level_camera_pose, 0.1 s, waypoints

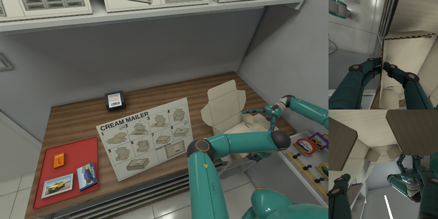R 504 650 474, -86 23 -45, 45 -7 -89, 126, tips 0 -82 142, 12 81 143, -12 81 143. L 438 707 324, 7 97 24, -50 -17 85, 0, tips 0 6 144, 12 -6 146, -12 -7 146. Base. Camera 1605, 1 76 65, 100 -1 0
R626663369414523455545493411126t500500500i500500500m500500500 L610677331507597524450483585000t500500500i500500500m500500500 B500500500

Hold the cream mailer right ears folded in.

R622664367412524458542494409126t500491493i500510493m500510493 L605677330507597524448483584000t500471481i500523487m500524487
